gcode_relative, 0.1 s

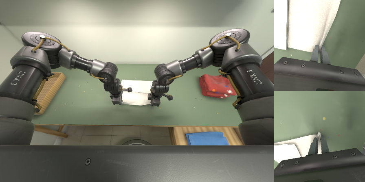R 431 -109 795, 4 7 -100, -100 5 -4, 12. L 442 117 795, 4 -7 -100, -100 4 -5, 9. Base. Head 0 54. Camera 121 0 1383, 58 0 -81, 0 -100 0

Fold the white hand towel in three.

T1 G91 G1 X1.3 Y0.0 Z0.1 A-0.1 B-0.1 C0.1 S5.7
T2 G91 G1 X1.0 Y-0.1 Z1.0 A0.0 B0.2 C0.0 S3.6
